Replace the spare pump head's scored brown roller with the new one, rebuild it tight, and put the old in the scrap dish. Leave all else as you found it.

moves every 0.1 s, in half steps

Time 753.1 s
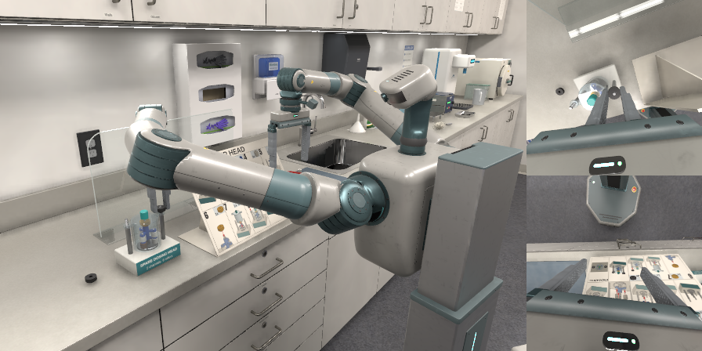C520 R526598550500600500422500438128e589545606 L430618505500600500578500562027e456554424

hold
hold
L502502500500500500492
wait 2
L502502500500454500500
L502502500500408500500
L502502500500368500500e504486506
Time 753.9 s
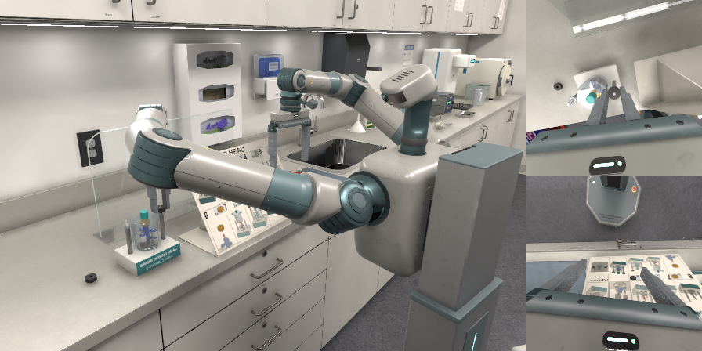C520 R526598550500600500422500438128e589545606 L430618505500600500567500575027e456553424

L502502498500352500500
L502502498500348500500
L502502498500346500500
L504502500498346500500
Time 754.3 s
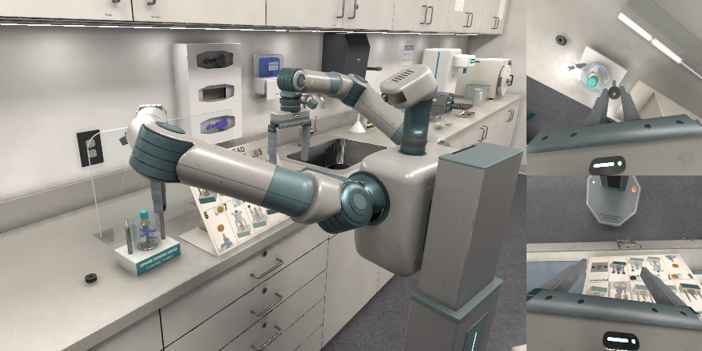C520 R526598550500600500422500438128e589545606 L430618505500600500503500600027e458550424

L504502500498344500500e508476512
L504502500498344500500
L504502500498344500500
L502502500498344500500
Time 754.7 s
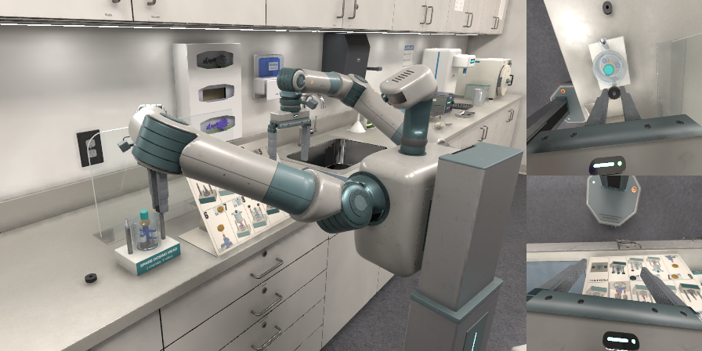C520 R526598550500600500422500438128e589545606 L430618505500600500421500562027e459546425

L502502500500344500500
L502502500500344500500
L502502500500346500500
L502500500500346500500
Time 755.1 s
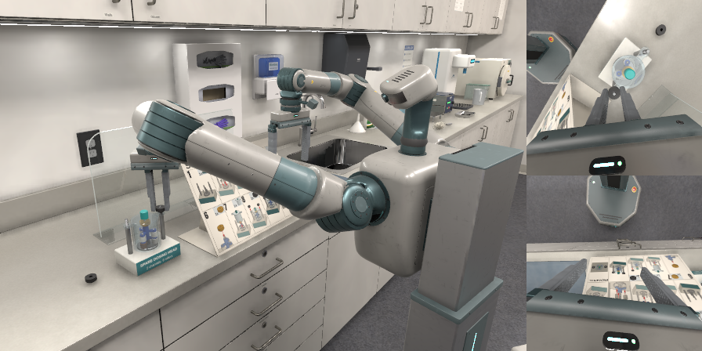C520 R526598550500600500422500438128e589545606 L430618505500600500401500483027e462541427

L502500500500346500500
L502500500500344500500
L502500500500344500500
L502500500500344500500
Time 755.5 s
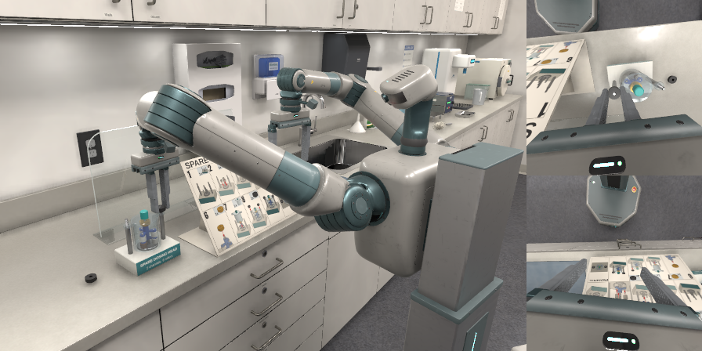C520 R526598550500600500422500438128e589545606 L430618505500600500446500416027e466534429

L502500500500344500500
L502500500500344500500
L502500500500346500500
L502500500500346500500
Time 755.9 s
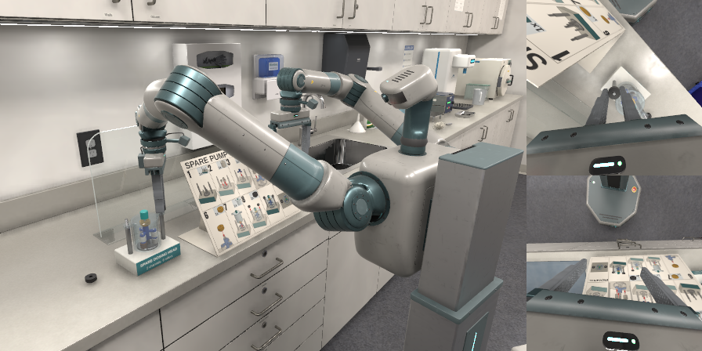C520 R526598550500600500422500438128e589545606 L430618505501600500516500401027e470526434

L502500500500346500500e540442557
L502500500498350500500e533452553
L502500500498356500500e527464545
L502500500498392500500
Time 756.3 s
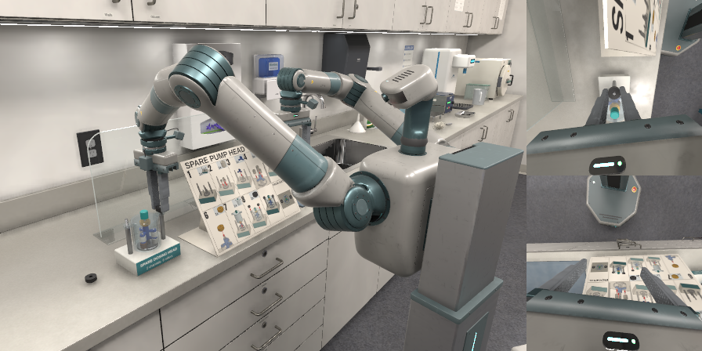C520 R526598550500600500422500438128e588545605 L430618505500600501588500453027e476518441

L502500500500434500500
hold
hold
hold
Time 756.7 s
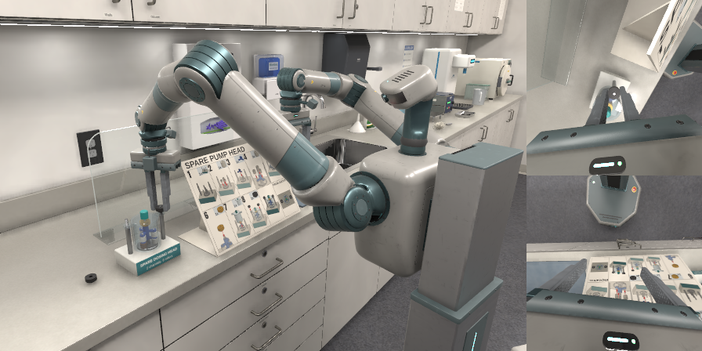C520 R526598550500600500422500438128e588545605 L430618505500600500598500480027e478516442

hold
L502498500500500500500
hold
hold
hold
L502498500500500500500
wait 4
L502498500500500500510
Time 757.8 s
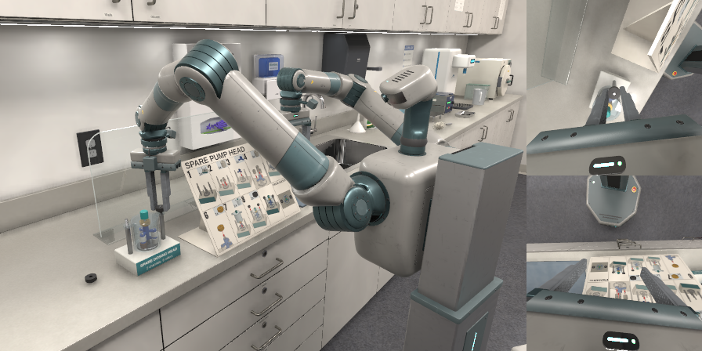C520 R526598550500600500422500438128e589545605 L430618505500600500598500481027e478516443

hold
hold
hold
L506498500500522500500e480524483
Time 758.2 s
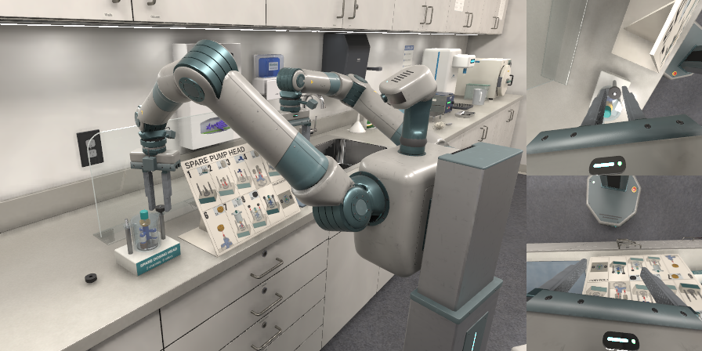C520 R526598550500600500422500438128e589545605 L430618505500600500598500481037e478516443

L506500500500566500500e444570441
L504500498500610500500e424604420
L500500496500636500500
L498498496500648500500
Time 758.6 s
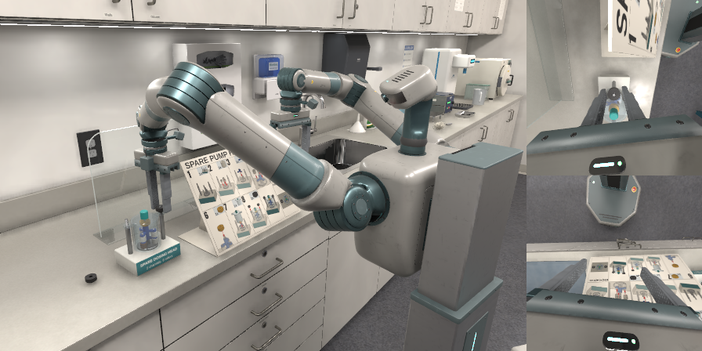C520 R526598550500600500422500438128e589545605 L431619505501600500579500439037e469528433

L502496500500650500500
L504496502500652500500
L504498500500652500500
L502498498500654500500
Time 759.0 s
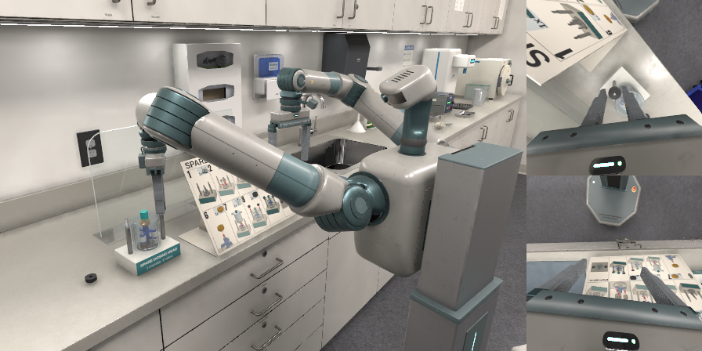C520 R526598550500600500422500438128e589545606 L430618505500600500510500400037e464537428

L502500498500654500500
L502498498500654500500
L504498500500654500500
L504496500500652500500
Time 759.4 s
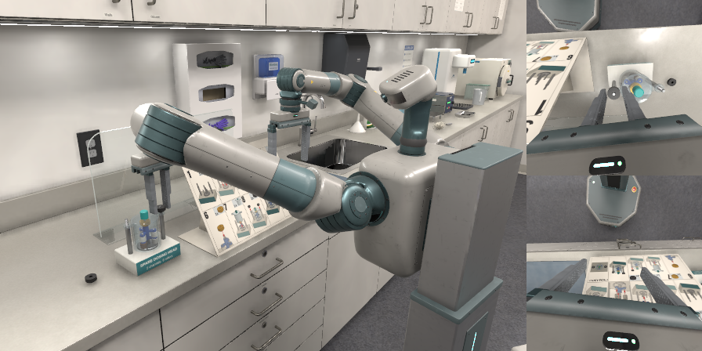C520 R526598550500600500422500438128e589545605 L430619505500600500441500419037e461543426

L504498500500648500500
L504498498500644500500
L502498500500646500500
L504498500500648500500
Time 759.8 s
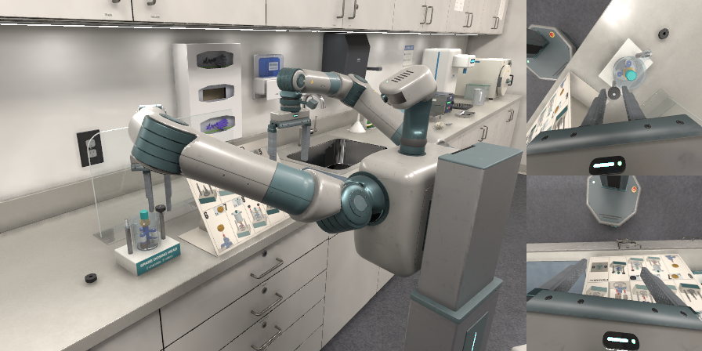C520 R526598550500600500422500438128e589545606 L430619505500600500400500497037e459548425

L504498500500652500500
L504498500500652500500
L504498498500654500500
L502498498500654500500
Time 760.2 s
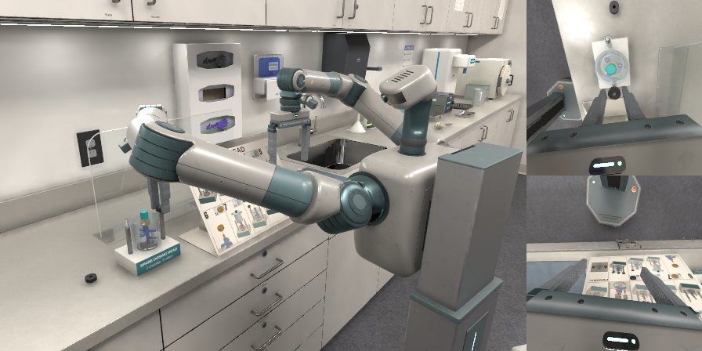C520 R526598550500600500422500438128e589545606 L430619505500600499429500571037e457551424

L502496500500654500500
L502496500500654500500
L504496500500654500500
L504498500502654500500e490526500
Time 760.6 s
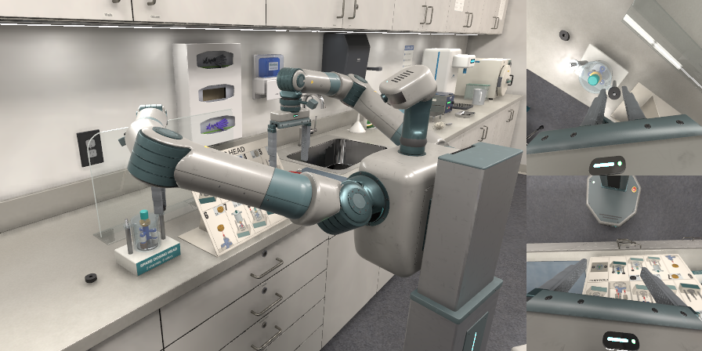C520 R526598550500600500422500438128e589545606 L430618505500600500505501600037e456554424

L504498500502654500500
L502498500500640500500
L502498500500598500500
hold
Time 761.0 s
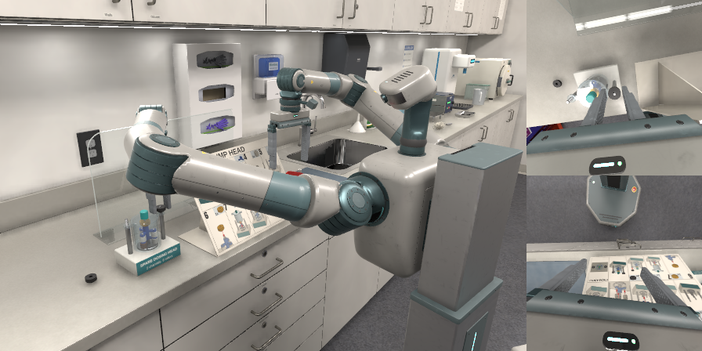C520 R526598550500600500422500438128e589545605 L430619505500600500573500569037e455557424

hold
L504498500500506500485
hold
hold
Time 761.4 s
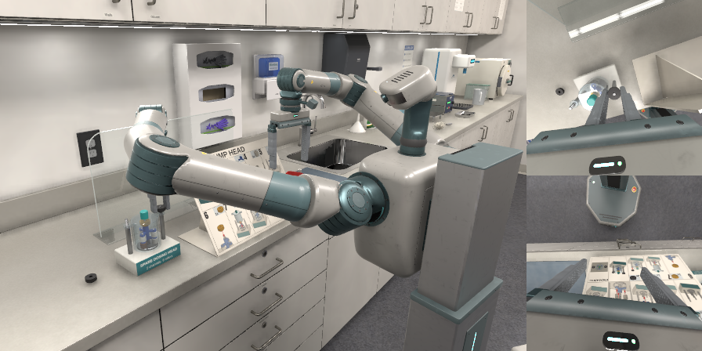C520 R526598550500600500422500438128e589545605 L430619505500600500578500562028e455557424

hold
L504498498500486500500
L504498498500444500500
L504498498500400500490e500494504
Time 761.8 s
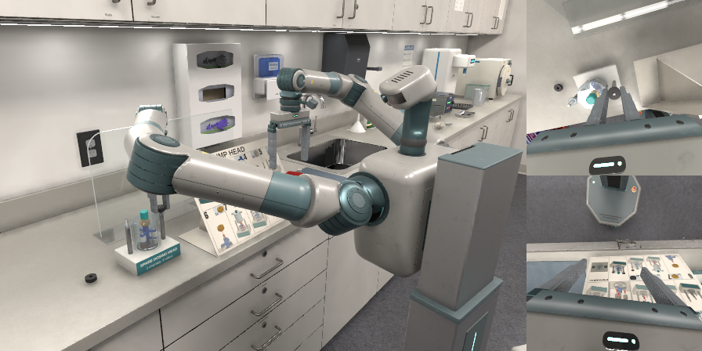C520 R526598550500600500422500438128e589545605 L430619505500600500574500568028e455557424

L504498498500368500500
L504496498500354500500
L504496498500348500500
L504496500500346500500
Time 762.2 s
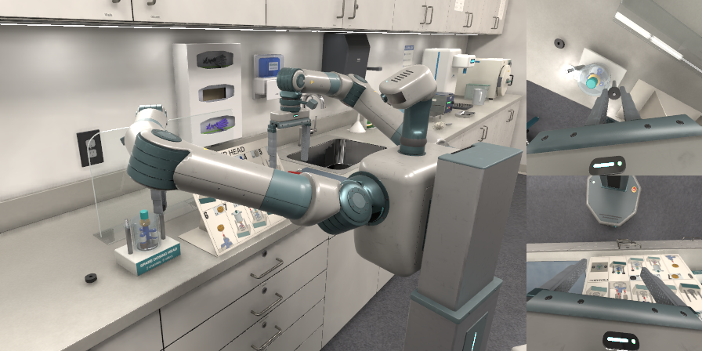C520 R526598550500600500422500438128e589545606 L430619505500600500509500600027e456554424

L504496500500346500500e506480510
L504496500500346500500
L504496500498346500500
L504496500498346500500
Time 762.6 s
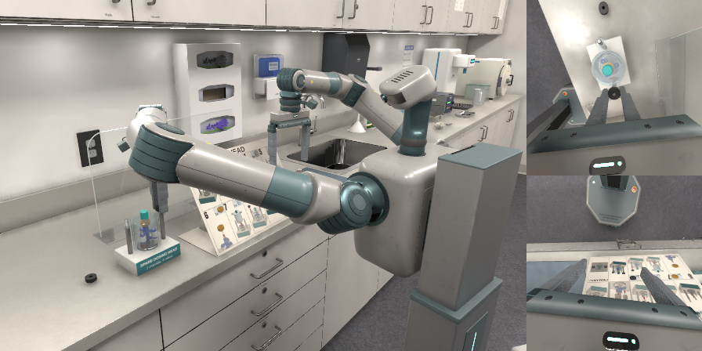C520 R526598550500600500422500438128e589545605 L430619505500600500425500566027e458551424

L504496500498346500500e506476514
L504496500500346500500
L502496500500346500500
L502496500500346500500
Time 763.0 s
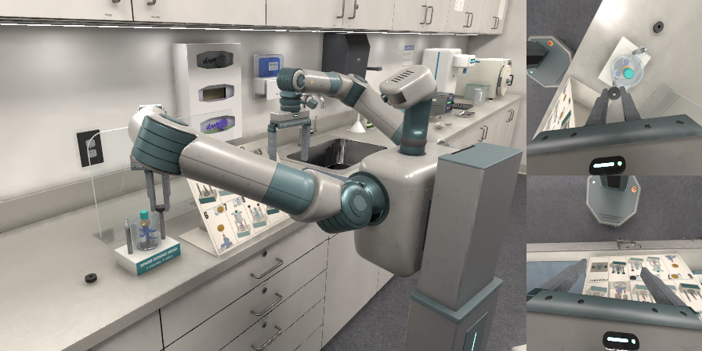C520 R526598550500600500422500438128e589545606 L430618505500600500401500489027e459547425

L502496500500346500500
L502496500500346500500
L502496500500346500500
L502496500500346500500
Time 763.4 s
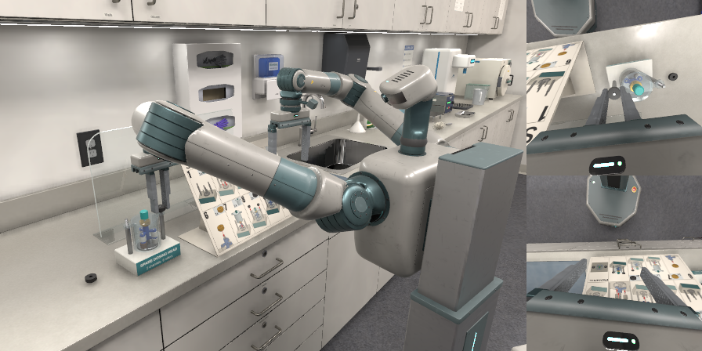C520 R526598550500600500422500438128e589545606 L430618505500600500441500419027e462541426

L502496500500346500500
L502496500500346500500
L502496500500346500500
L502496500500348500500
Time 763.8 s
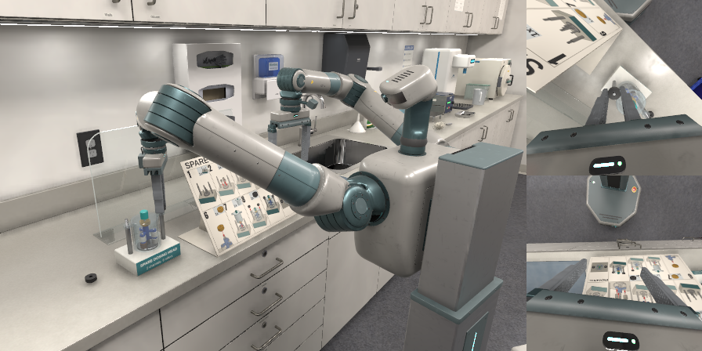C520 R526598550500600500422500438128e589545606 L430618505500600500510500401027e465535429

L502496500500348500500
L502496500500346500500
L502496500500346500500
L502496498500360500500
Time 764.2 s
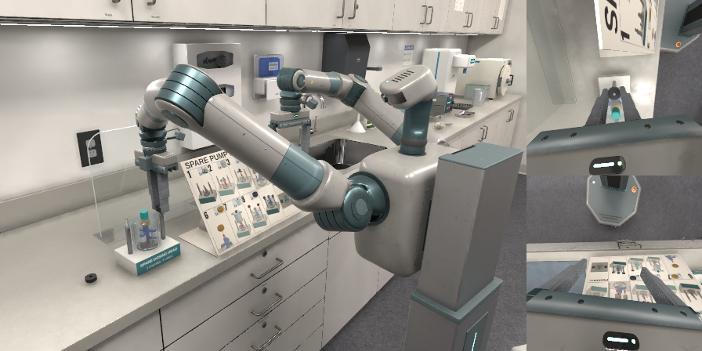C520 R526598550500600500422500438128e589545605 L430618505500600501586500449027e470526433

L502496498498402500500
L502496498498446500500
hold
hold
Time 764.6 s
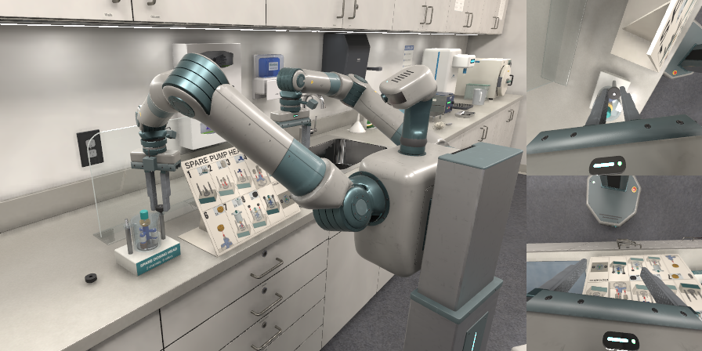C520 R526598550500600500422500438128e589545605 L430618505500600501598500480027e473522436

hold
hold
L502496498500500500510
hold
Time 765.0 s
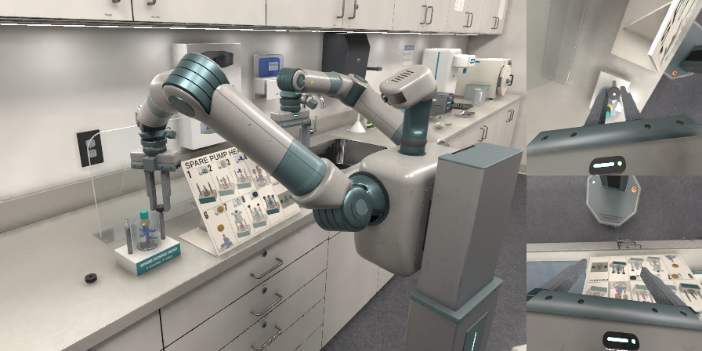C520 R526598550500600500422500438128e589545605 L430618505500600501598500480037e473522437

hold
hold
L504498500500514500500e484520494
L504498502500556500500e467546475
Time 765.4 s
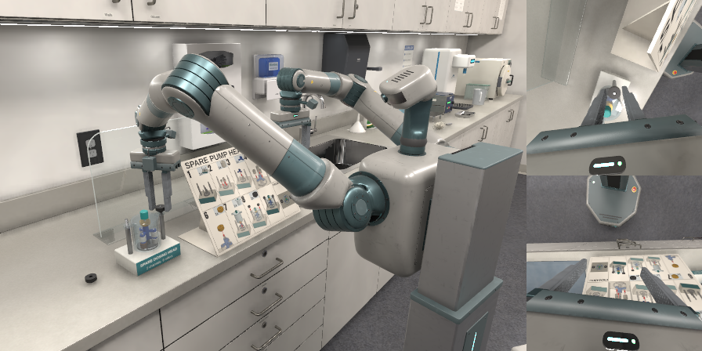C520 R526598550500600500422500438128e589545605 L430618505500600501598500479037e473522436

L504498500500600500500
L502498498500632502500
L502498498500646500500
L504496500500652500500
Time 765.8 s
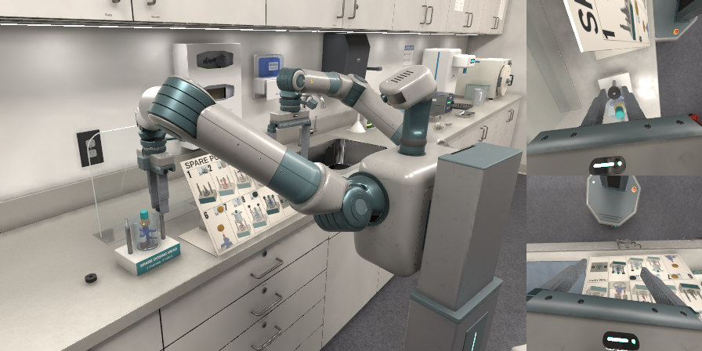C520 R526598550500600500422500438128e589545605 L430618505500600500561500421037e467531430

L504496500500654500500
L504498500500654500500
L502498498500652500500
L502498498500652500500
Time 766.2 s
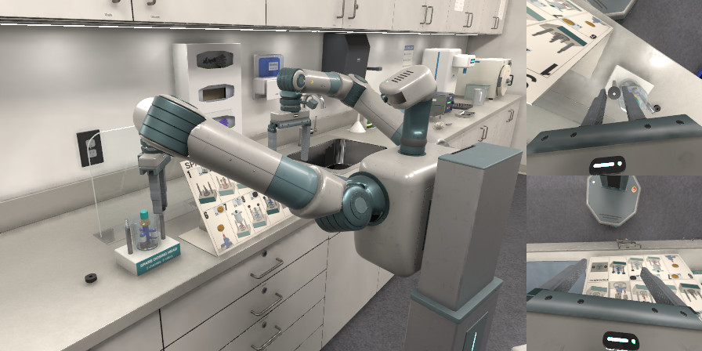C520 R526598550500600500422500438128e589545606 L430618505501600500483500402037e463539427

L502498500500652500500
L504498500500654500500
L504498500500652500500
L504498500500650500500
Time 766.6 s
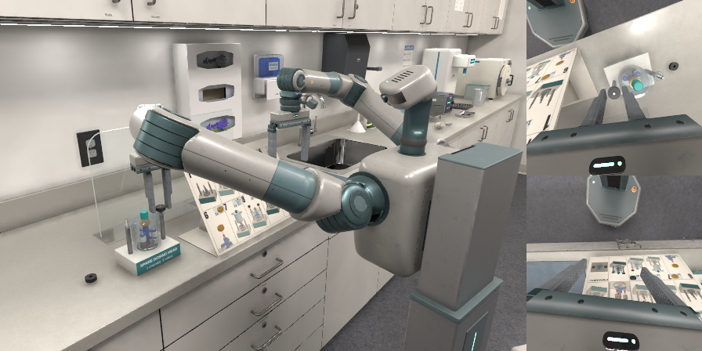C520 R526598550500600500422500438128e589545606 L430618505501600500416500446037e460545426

L504498498500646500500
L502498500500646500500
L504498498500648500500
L502496500500650500500
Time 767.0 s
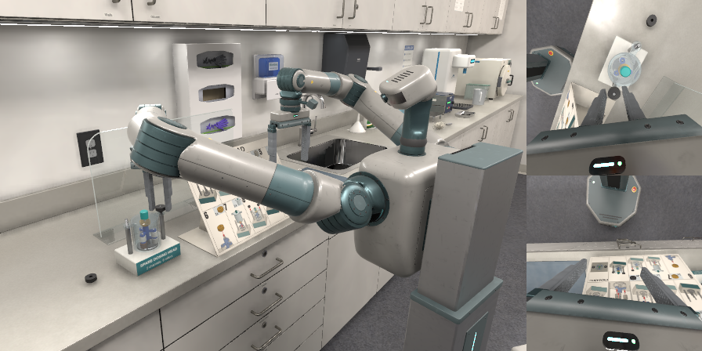C520 R526598550500600500422500438128e589545605 L430618505500600499401500513037e458549425

L504496500500652500500
L504498500502654500500
L504498500502654500500
L502498498500654500500
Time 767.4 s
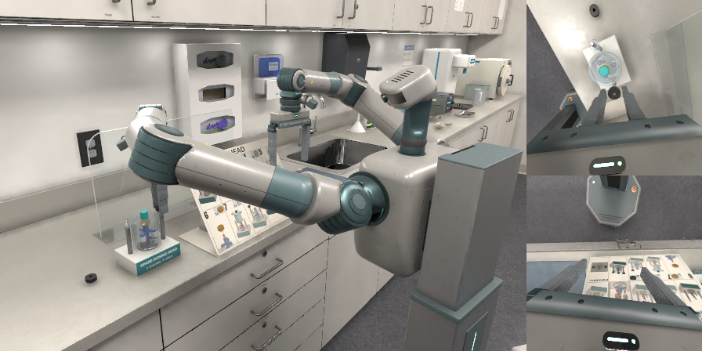C520 R526598550500600500422500438128e589545606 L430618505500600500451500587037e457552424

L502496500500654500500
L502498500500654500500
L504498500502654500500e490524500
L504498500502654500500
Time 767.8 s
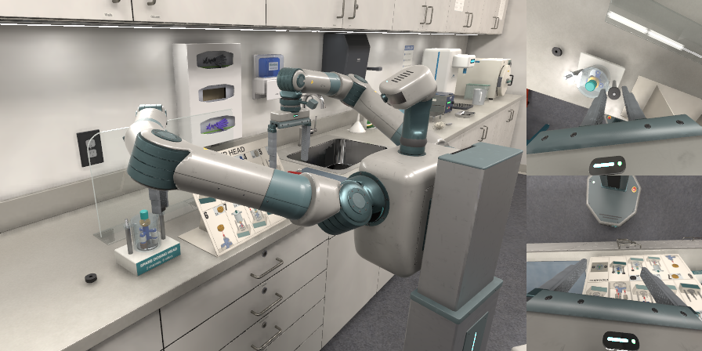C520 R526598550500600500422500438128e589545606 L430618505500600500532500595037e456554424

L504498500502646500500
L504498500500608500500
hold
hold
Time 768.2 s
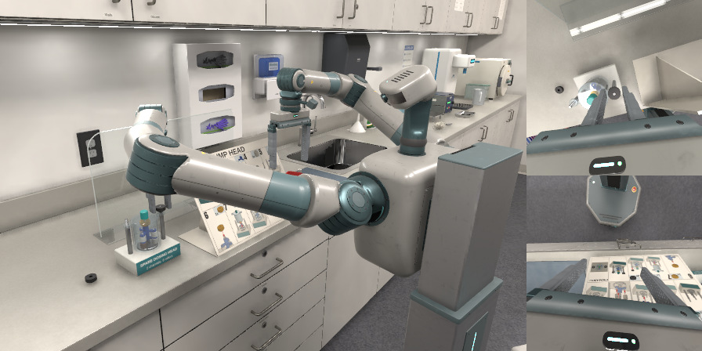C520 R526598550500600500422500438128e589545606 L430618505500600500577500563037e455557424

L502498500500508500485
hold
hold
hold
L502498500500492500500
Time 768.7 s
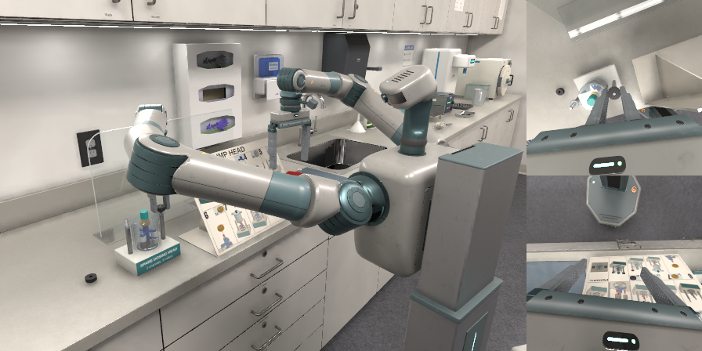C520 R526598550500600500422500438128e589545606 L430618505500600500579500562028e455557424

L502496500500452500490
L502496500500408502500e500496504
L502496500500372502500
L502496500500356502500
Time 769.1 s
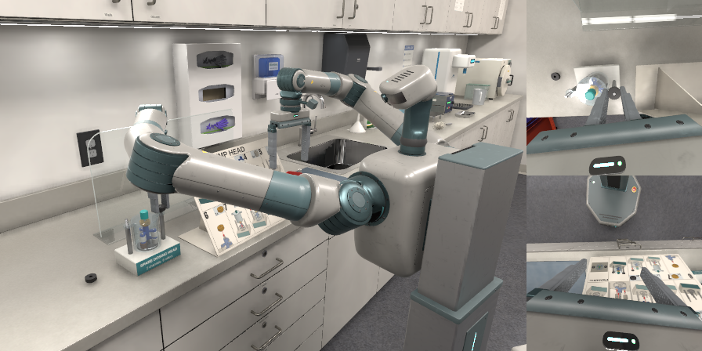C520 R526598550500600500422500438128e589545606 L430618505500600500551500586028e455556424

L502496500500350500500
L502496498500346500500
L502496498498346500500
L502496498498346500500e506480508
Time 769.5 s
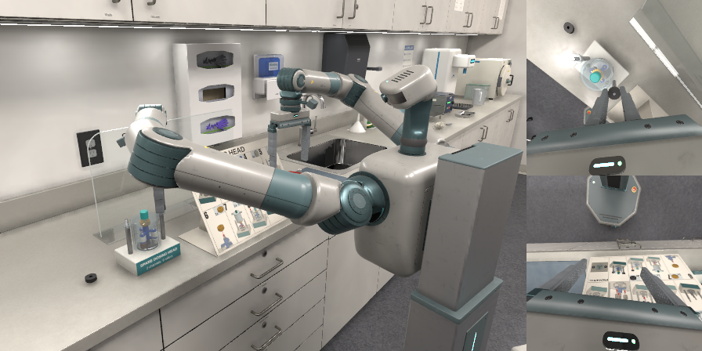C520 R526598550500600500422500438128e589545606 L430618505500600500472500596028e457553424

L502496500498346500500
L502496500498346500500
L502496500498346500500
L502496500498346500500
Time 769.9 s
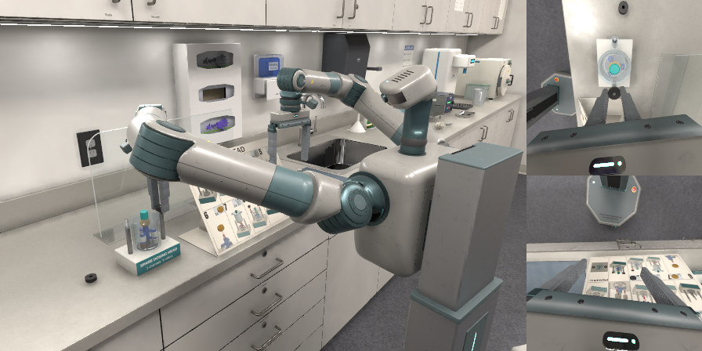C520 R526598550500600500422500438128e589545606 L430618505500600500415500553028e458549424

L502496498498346500500e510472512
L502496498498346500500
L502496498498346500500
L502496500500346500500
